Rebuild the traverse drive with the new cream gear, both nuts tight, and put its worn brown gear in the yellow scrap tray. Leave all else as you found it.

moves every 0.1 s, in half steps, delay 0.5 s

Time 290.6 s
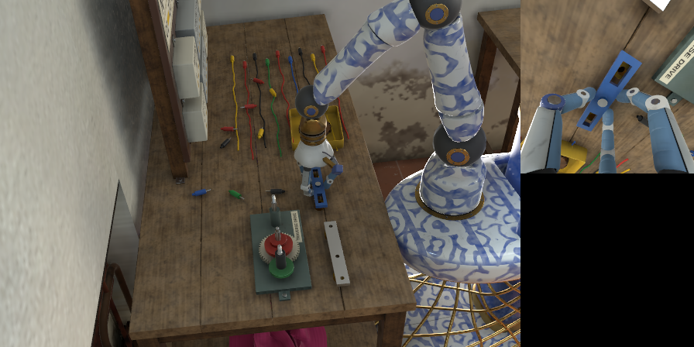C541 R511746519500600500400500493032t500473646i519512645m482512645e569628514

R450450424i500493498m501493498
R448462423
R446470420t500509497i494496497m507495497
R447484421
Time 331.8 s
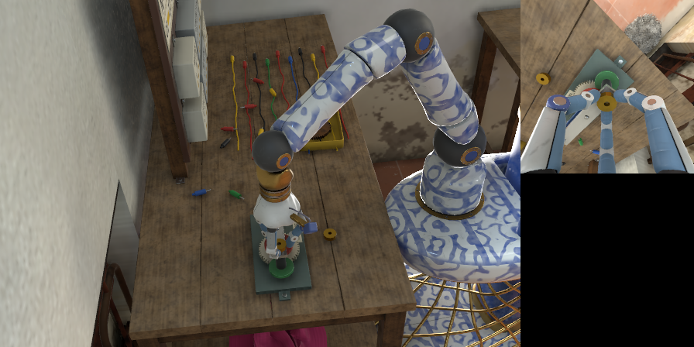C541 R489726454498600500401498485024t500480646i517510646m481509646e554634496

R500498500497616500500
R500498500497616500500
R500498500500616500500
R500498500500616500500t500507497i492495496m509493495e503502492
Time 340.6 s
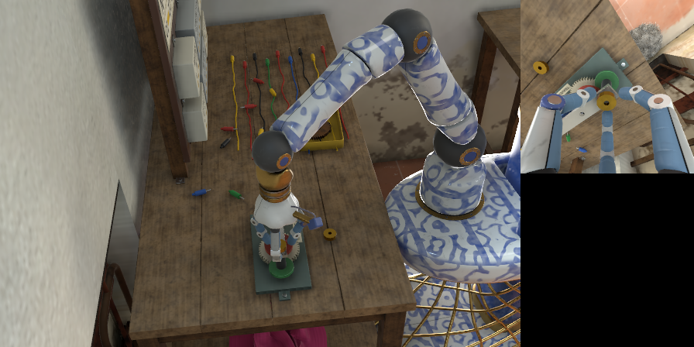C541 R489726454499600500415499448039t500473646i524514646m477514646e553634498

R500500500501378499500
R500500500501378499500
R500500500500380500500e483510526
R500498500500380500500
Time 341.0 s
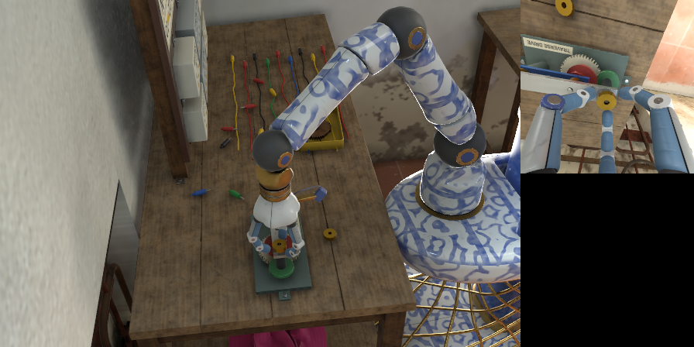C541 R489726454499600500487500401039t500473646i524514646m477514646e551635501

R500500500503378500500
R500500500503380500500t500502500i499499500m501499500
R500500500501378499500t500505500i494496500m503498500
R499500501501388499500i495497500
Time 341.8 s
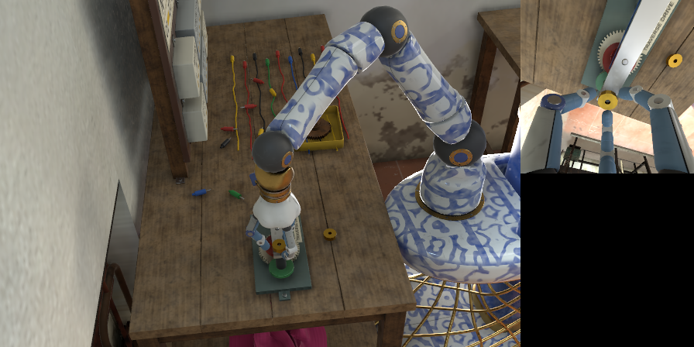C541 R489726454499600500600501508038t500473646i524514646m477513646e544639510

R500500500500508500500t500504498i495496497m504498498
R500500500499550501500t500508497i489493495m508495496
R500500500499596501500t500507497i491495496m507496497
R500498500497616500500t500507497i490496496m507495496
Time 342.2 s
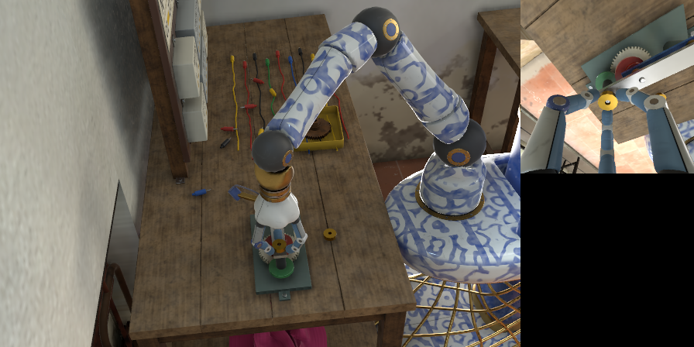C541 R489726454499600500581501558028t500479647i519512647m480511646e542641514

R500498500497620500500t500508497i489496496m508494496
R501498501500622500500t500509496i487495495m509493495
R501498501500620500500t500510496i486494494m510492495
R500498500499622501500
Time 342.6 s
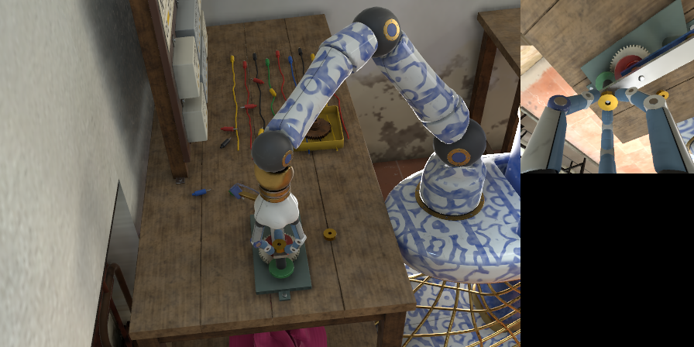C541 R489726454499600500589501546026t500480646i519510646m482511646e542640513

R501498499497622500500
R501498499497620500500
R501498499499620501500
R501498499499620501500
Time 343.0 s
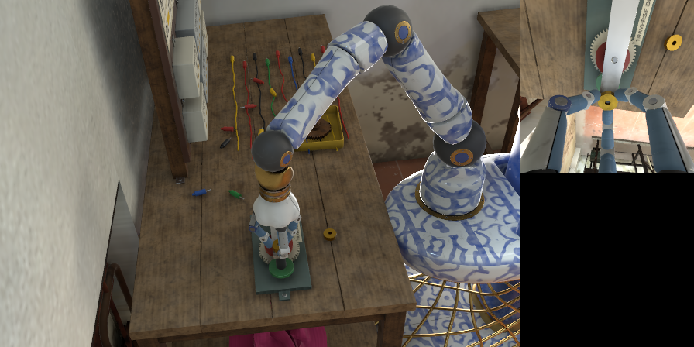C541 R489726455499600500592501462025t500480646i518510646m483511645e547637507

R501498499497622500500
R501498499497622500500
R501498499499620499500
R501498499500620500500
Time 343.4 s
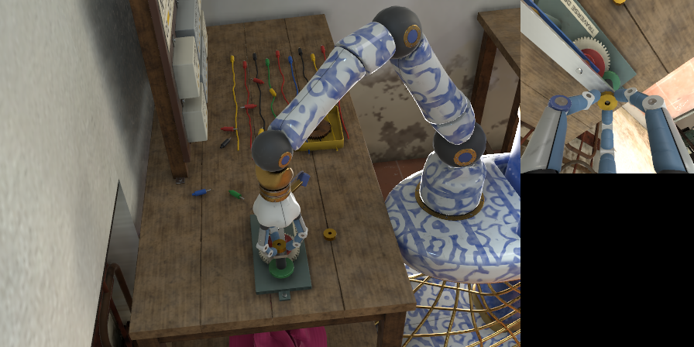C541 R489726455499600500527500404024t500480646i518510646m482510646e550635503

R501498499499620501500
R501498499499622501500
R501498499497620500500t500510495i488494494m512492493
R500498500497622500500
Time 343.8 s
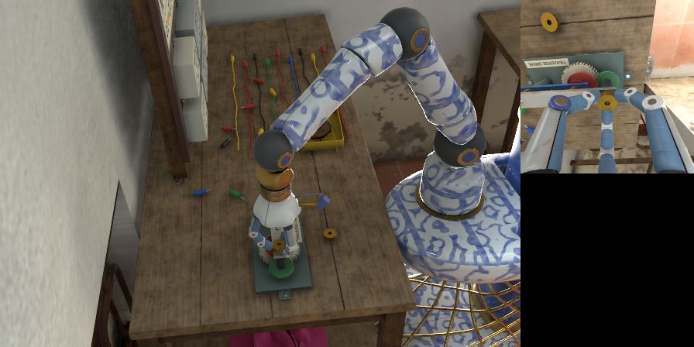C541 R490726455499600500442499419024t500480646i517510646m482510646e553634499

R500498500499622501500
R500498500499622501500e505498493
R500498500499622501500
R500498500499622501500
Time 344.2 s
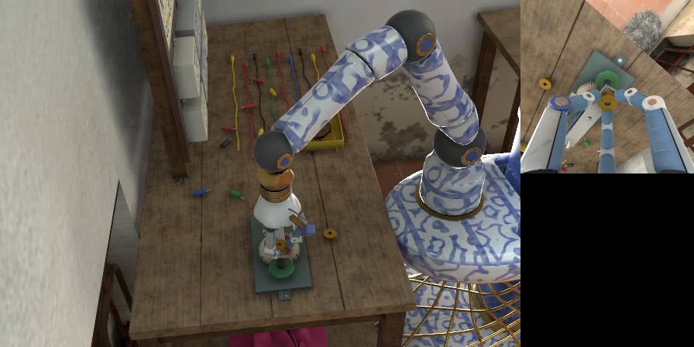C541 R490726454499600500400499494024t500481646i517511646m481510646e554634495

R501498499497620500500
R500498500497622500500
R500498500499622499500t500507497i490495495m508494496
R500498500500622500500t500502499i496498499m503498499
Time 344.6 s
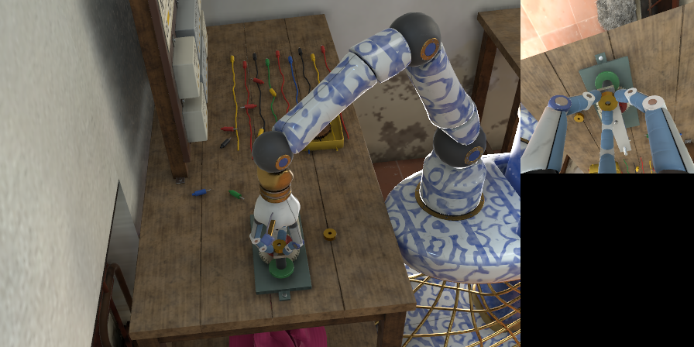C541 R490726454499600500432499574024t500481646i517511646m482511646e556634493

R500498500500606500500t500499500i500501500m499500500
R501498501500522500500t500499500i501501500m498500500
R501498501500432500500t500499500m498501500
R501498501501388501500t500498500i501501500m498501500
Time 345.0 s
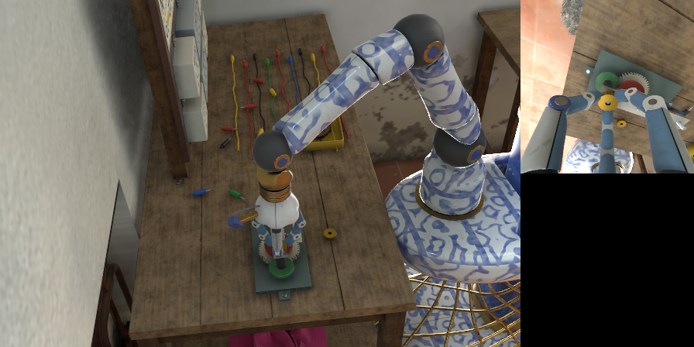C541 R489726454499600499515501599024t500481646i518511646m482511645e557634490

R500500500503378500500t500497500i503502500m497502500
R501500499501378499500m498501500
R500500500501378499500t500497500i502501500
R501500501500380500500t500497500m499500501
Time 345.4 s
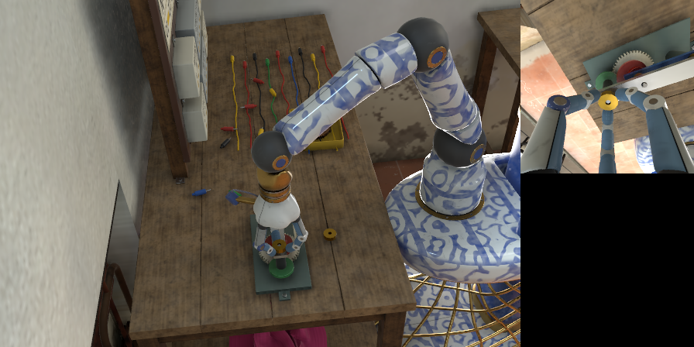C541 R489726454499600500569501573028t500479646i520511647m481511646e558634488

R500500500500380500500i501500500m499501501
R500500500503380500500m499501501
R499500501503378500500m499500500
R500500500501380499500m499500500
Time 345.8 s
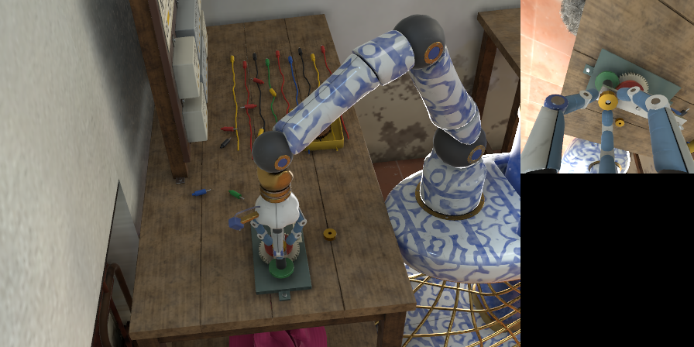C541 R490726454499600500489500599034t500476646i522513647m479513646e557634491

R500500500501378499500
R500500500501378499500
R499498501501380499500e488502522
R500498500500378500500
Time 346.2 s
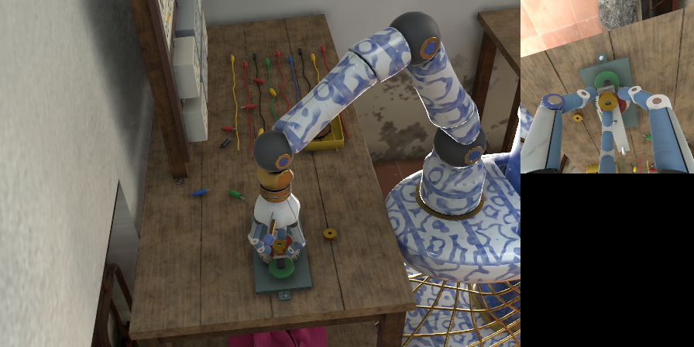C541 R490726454499600500416499555037t500473646i523514647m477513647e556634494

R500500500500378500500
R500500500503380500500
R500500500503378500500
R500500500501378499500
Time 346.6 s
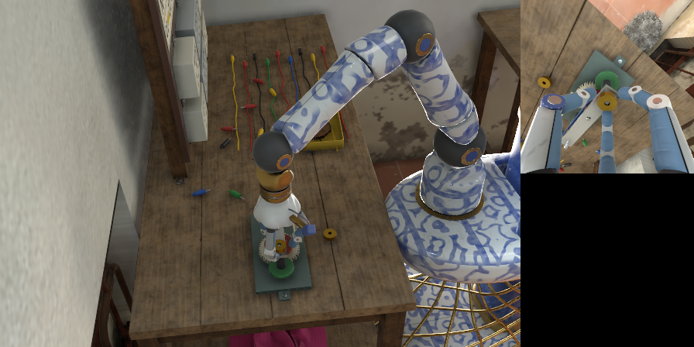C541 R490726454499600500405499470038t500473646i523514647m477513647e554634496

R501500501501380499500
R500500500503378500500
R500500500501380501500
R500500500501378499500
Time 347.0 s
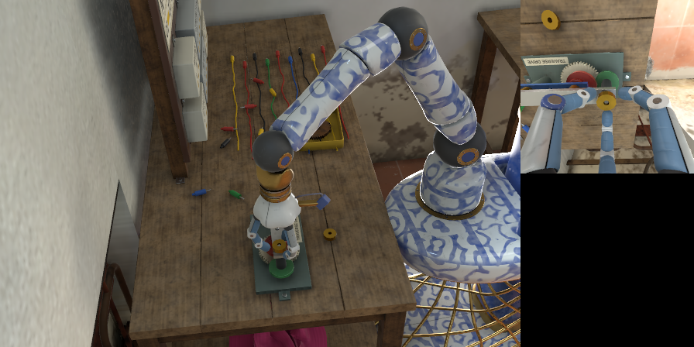C541 R489726454499600500464499407038t500473646i523514647m477513647e551635500

R500500500501380499500
R500500500501378499500e477514529
R500500500500380500500t500502500i498499500m502499500
R500500500500380500500t500504500i496497500m504497500
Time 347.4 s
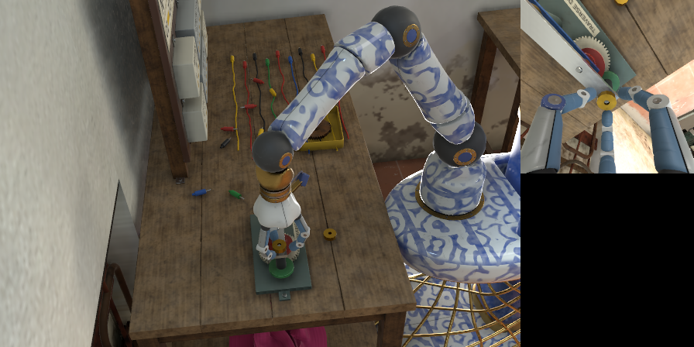C541 R490726454499600500550501414038t500473646i523514647m477513647e549636504

R500500500503388500500t500504500
R500500500503428500500t500504500i496497500m504497500
R500500500500472500500t500504500i496498500m504498500
Rt500501500i497498499m503499499
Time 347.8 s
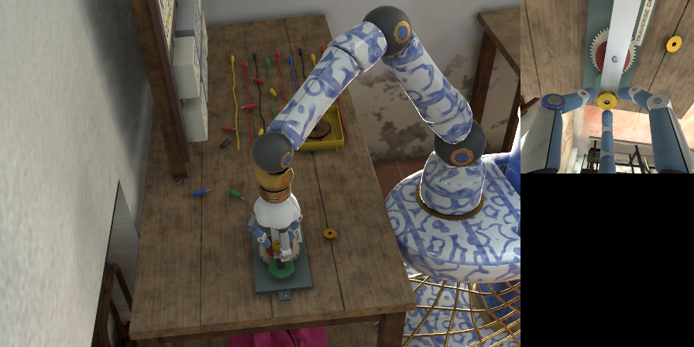C541 R490726454499600500599501486038t500473646i523514647m477513647e545638509

Rt500504498i493496496m507497496
R500500500500510500500t500507496i489494494m511494494
R500500500500550500500t500510495i486492492m513493493
R500498500499594501500t500509496i486493493
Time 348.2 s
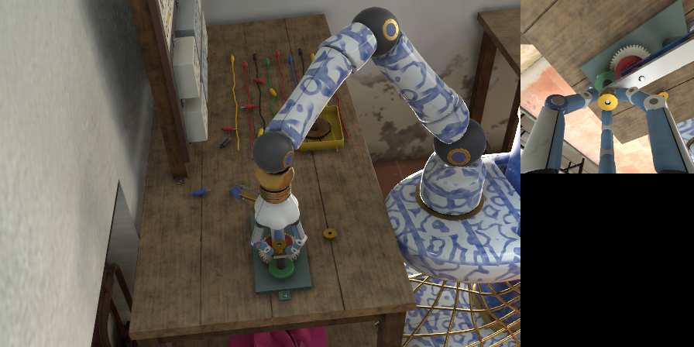C541 R489726454499600500582501557029t500478646i520511647m480511647e541641514

R500498500499618501500t500510496i486493493m513492493
R500498500497622500500t500511495i484492492m514491492
R500498500497620500500t500513494i482491490m516490491
R501496501499620501500i481490490m517490491
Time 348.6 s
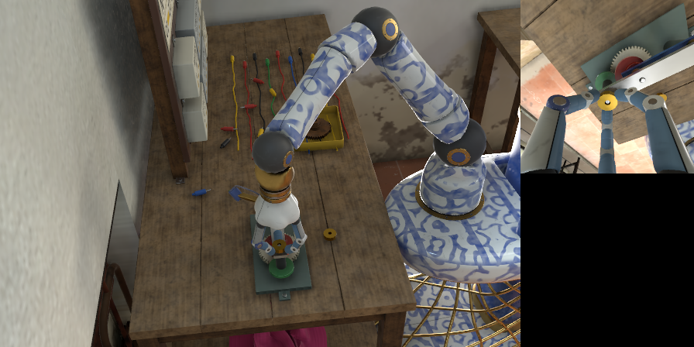C541 R490726454499600500583501556025t500480646i518510646m483510646e541641514

R501496501500620500500
R500498500499622501500t500514494m518490490
R500498500499622501500
R501496501497622500500
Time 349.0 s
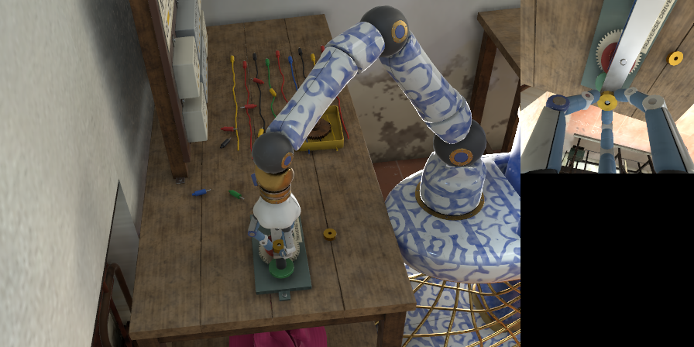C541 R489727454499600500598501482024t500480645i518510646m483509645e545638509

R503496500497620500500
R503496500497622500500
R501498499499620499500
R501498499500620500500
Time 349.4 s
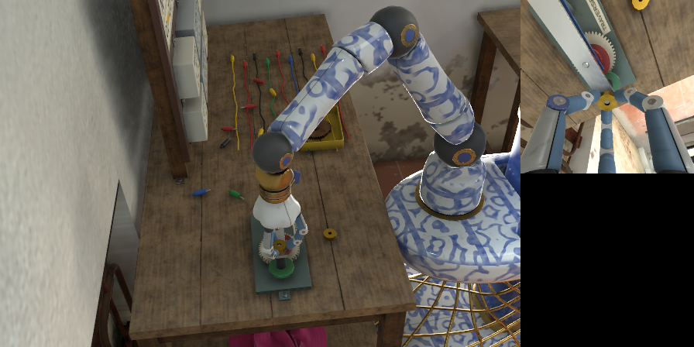C541 R489727454499600500548501412024t500480645i517510646m483509646e549636504

R503496500499622501500
R503496500499622501500
R501498499497622500500
R501498499497620500500
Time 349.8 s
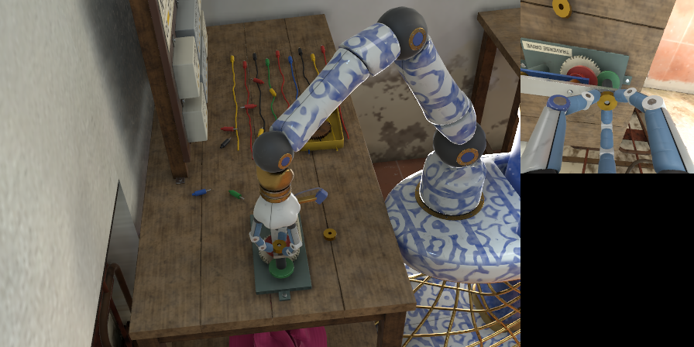C541 R489727455499600499462499408023t500480646i517510646m482509646e552635500

R501496499499620501500
R501496499499622501500
R501498499499620501500
R501498499497620500500
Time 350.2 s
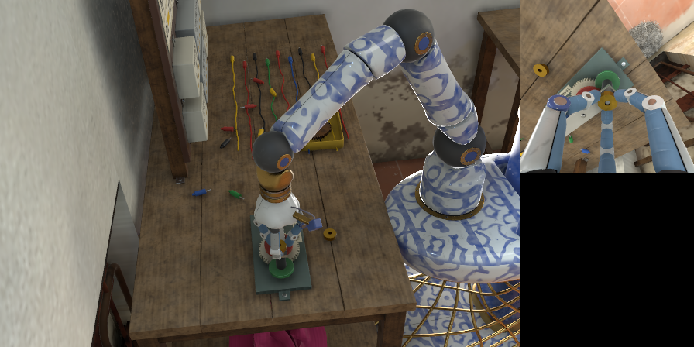C541 R490727455499600500404499472023t500481645i517510646m483510646e554634496

R501496499497622500500
R500496500500620500500
R501498499500618500500e503500492
R500498500499620501500t500510496i486491493m514491493
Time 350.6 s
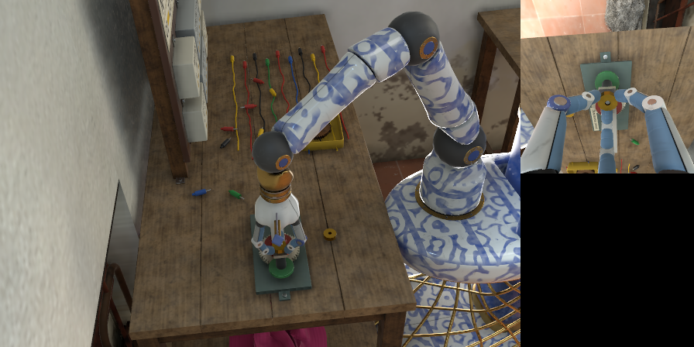C541 R490727454499600500418499558023t500481645i517510646m483510646e556634493

R500496500499622501500t500503499i495497498m505497498
R501496499499606501500t500499500i500501500m499500500
R500498500500526500500i500501500m499501500
R501498501501438499500t500498500i500501500m498500500
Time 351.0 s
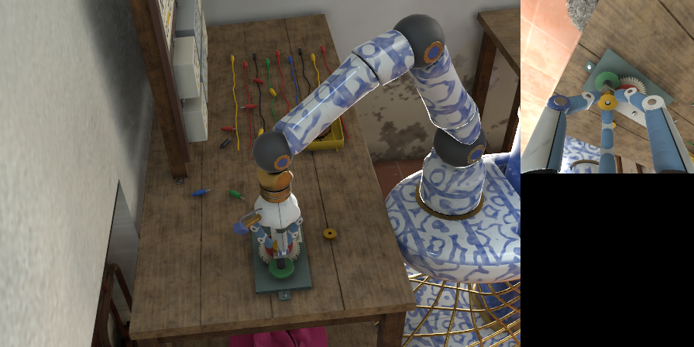C541 R490727454499600500493500600024t500481645i518510646m483510646e557634490

R501500501501394499500t500498499i501501499m498501499
R500500500500384500500t500496499i503501499m497502499
R500500500500386500500i503501499m497502500
R500500500503386500500
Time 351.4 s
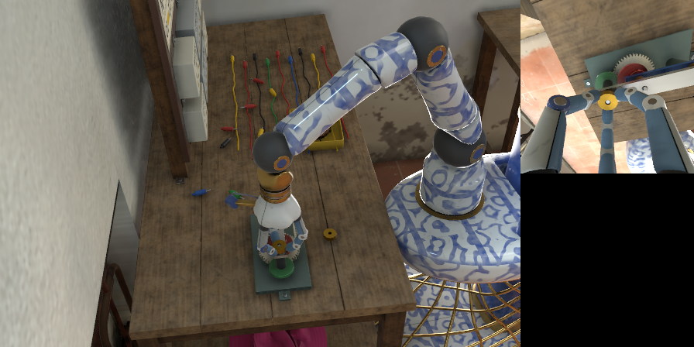C541 R489727454498600500570501571026t500480646i520510647m483511646e558634488

R500500500503384500500t500499501m498501501
R500500500501384499500t500499501
R500500503501386499500t500499501m498501500
R499500501500388500500i501500501
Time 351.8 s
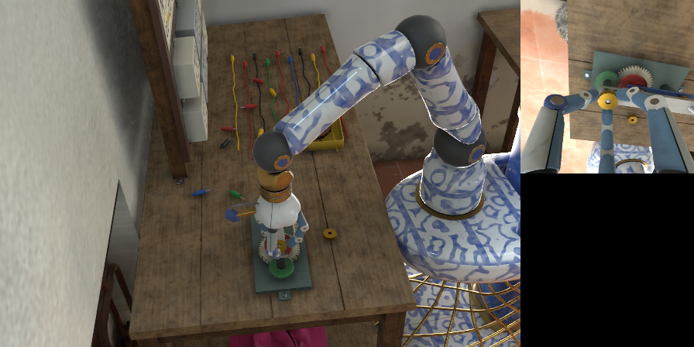C541 R490726454499600500516501599031t500477645i521512646m480511646e557634490

R500498500500386500500m499500500
R500498500501386499500t500499500
R500500500503386500500
R500500500503386500500
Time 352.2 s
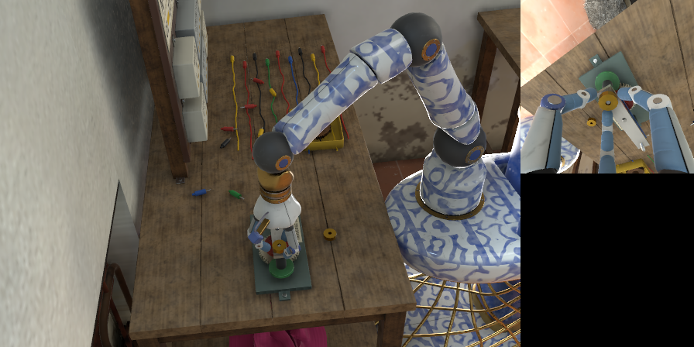C541 R490727454499600500436499577036t500474646i523513646m478513646e556634493

R500500500501386499500
R500500500501386499500e486504521
R500500500500386500500
R500500500500384500500
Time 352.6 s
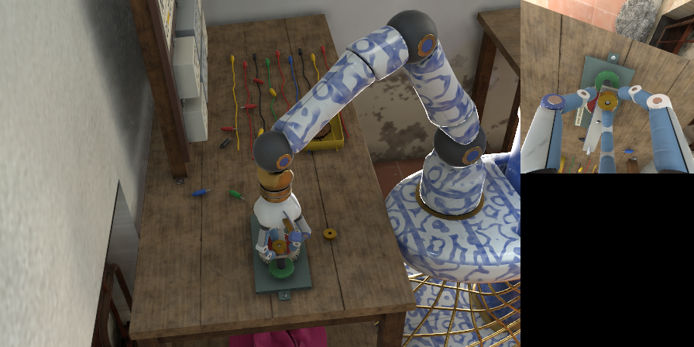C541 R490726454499600500400499504038t500473646i524513647m476513646e554634495

R500500500501384499500
R500500500503386500500
R501498501503384500500
R501500501501386499500t500502500i497499499m502499500
